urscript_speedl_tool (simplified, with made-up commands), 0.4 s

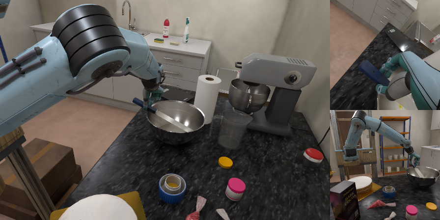R -43 468 816, -12 99 3, 23 0 97, 24, tips 16 26 124, 24 65 125, 5 64 126, -10 43 56, -22 42 51. Camera 617, 4 51 86, 100 -8 0

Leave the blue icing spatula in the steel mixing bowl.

speedl(in_tool([0.000, 0.000, 0.000, 0.00, 0.00, 0.00]), a=5)
rq_move(143)
set_thumb([-0.001, -0.013, -0.001])
set_index([0.000, 0.020, 0.000])
set_middle([0.003, 0.024, 0.000])
set_ring([0.001, -0.003, 0.015])
set_little([0.000, -0.003, 0.013])
